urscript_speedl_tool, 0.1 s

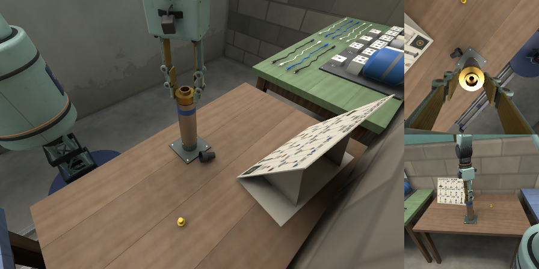R -51 323 461, 0 100 0, -95 0 30, 58. Camera 584, 0 74 67, 100 0 0

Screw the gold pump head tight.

speedl(in_tool([0.000, 0.000, 0.000, 0.00, 0.00, 1.59]), a=5)
rq_move(184)
